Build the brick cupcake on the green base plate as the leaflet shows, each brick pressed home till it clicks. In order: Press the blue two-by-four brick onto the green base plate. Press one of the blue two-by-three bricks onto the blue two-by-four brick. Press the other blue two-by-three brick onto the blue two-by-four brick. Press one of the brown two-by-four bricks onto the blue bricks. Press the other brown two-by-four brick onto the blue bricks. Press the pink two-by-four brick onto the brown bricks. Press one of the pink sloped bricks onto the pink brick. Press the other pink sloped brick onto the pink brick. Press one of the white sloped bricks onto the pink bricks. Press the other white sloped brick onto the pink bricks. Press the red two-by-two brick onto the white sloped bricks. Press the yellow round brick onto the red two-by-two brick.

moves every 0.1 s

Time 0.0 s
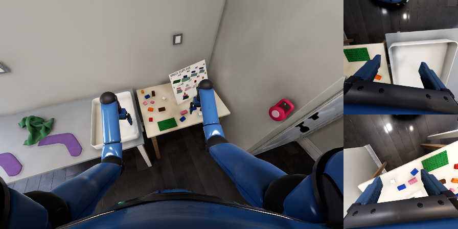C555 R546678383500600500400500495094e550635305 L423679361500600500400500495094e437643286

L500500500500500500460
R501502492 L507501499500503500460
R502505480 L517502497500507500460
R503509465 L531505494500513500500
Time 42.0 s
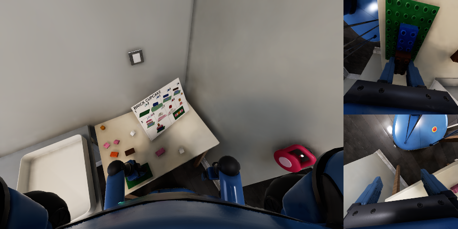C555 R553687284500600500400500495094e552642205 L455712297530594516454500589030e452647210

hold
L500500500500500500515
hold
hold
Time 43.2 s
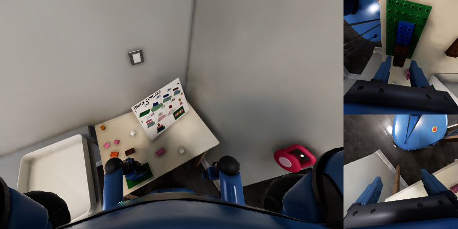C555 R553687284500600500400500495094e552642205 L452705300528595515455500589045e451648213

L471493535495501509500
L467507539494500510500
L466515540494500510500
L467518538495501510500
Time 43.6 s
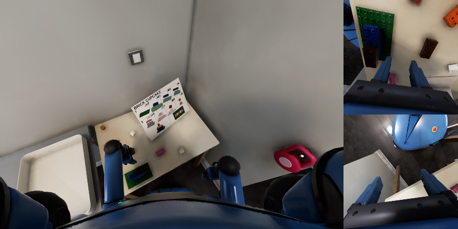C555 R553687284500600500400500495094e553642205 L439706316514599506456501590045e448653234

L470520534496501510500
L474521530496500509500
L482519521497500507500
L490515511499500505500
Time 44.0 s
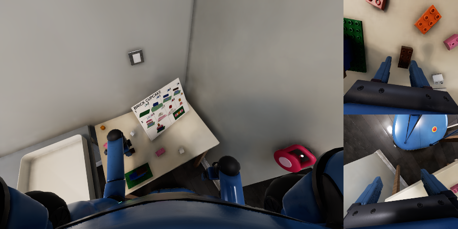C555 R553687284500600500400500495094e553642205 L428715329502600500456501590045e444653251

L496509504
hold
hold
hold
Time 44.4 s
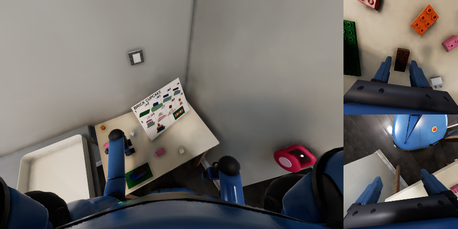C555 R553687284500600500400500495094e553642205 L427717330500600500456500590045e444653252

L501506502
L502511503
L502513502
L501514501
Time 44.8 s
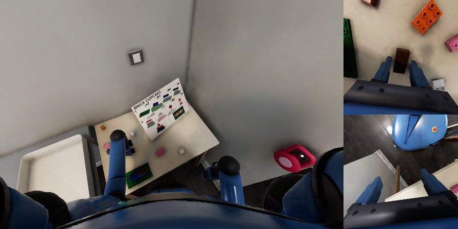C555 R553687284500600500400500495094e553642205 L427721331500600500456500590045e443653253

L500512500
L500508499
hold
L500501500
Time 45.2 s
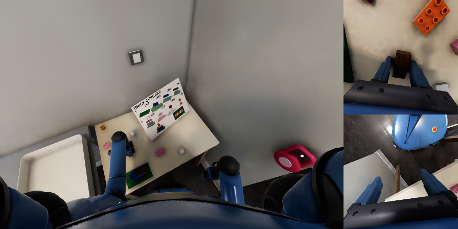C555 R553687284500600500400500495094e553642205 L427725331500600500456500590045e443653253

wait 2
L500499500500500500460
L500499500500500500460
L500500500500500500460
hold
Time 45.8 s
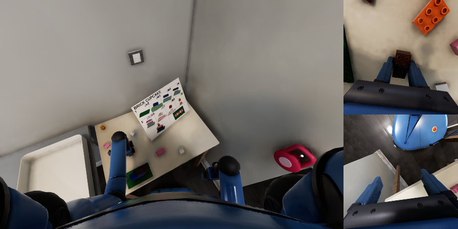C555 R553687284500600500400500495094e553642205 L427725331500600500456500590031e443653254

L500500500500500500469
hold
L500498500
L500488500
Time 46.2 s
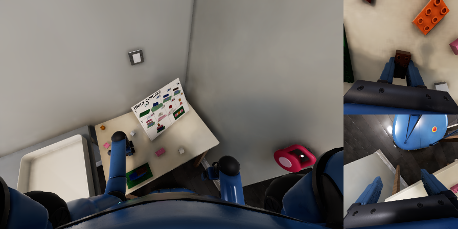C555 R553687284500600500400500495094e553642205 L427724331500600500456500590031e443653253

L501478497
L505471484
L509469470
L512473460
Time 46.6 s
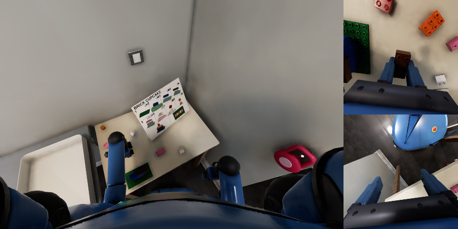C555 R553687284500600500400500495094e553642205 L430711322500600501456499590031e445654245

L514479454
L515484452499499500500
L515487452
L514491454
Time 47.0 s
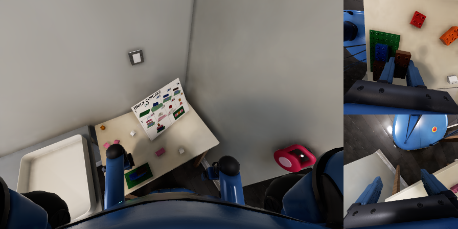C555 R553687284500600500400500495094e553642205 L436704301500600500455500589031e448652225

L513495459
L510501470
L505507482
L502506492
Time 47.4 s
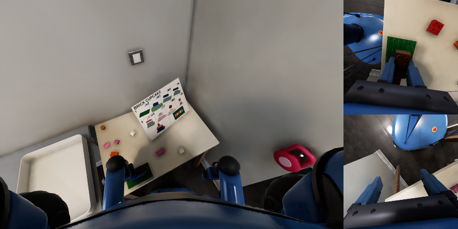C555 R553687284500600500400500495094e552642205 L440705290500600500455500589031e449648212

hold
hold
hold
L500504500500499500500
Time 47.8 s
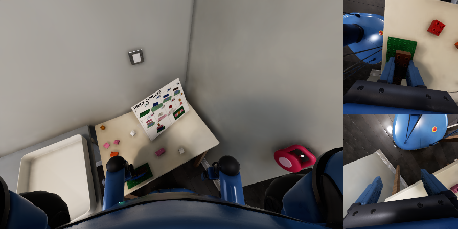C555 R553687284500600500400500495094e553642205 L440706290500600500455500589031e449647211

L500509499
L501511500
L501511500
L501509501
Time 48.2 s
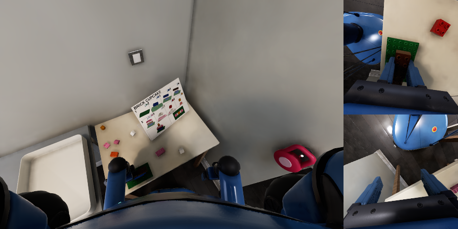C555 R553687284500600500400500495094e553642205 L440711290500600500454500589031e449647211

L501507500
L500505500
L500505500
L500505500
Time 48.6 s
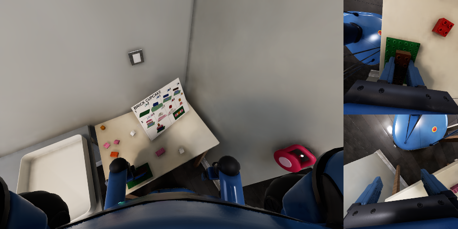C555 R553687284500600500400500495094e553642205 L440713290500600500454500589031e449648211

L500506500
L500509500
L500510500
L500508500500500500500
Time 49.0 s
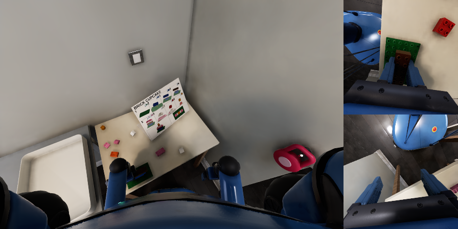C555 R553687284500600500400500495094e552642206 L440714291500600500454500589031e449648212

hold
L500505500
L500502500
L500501500
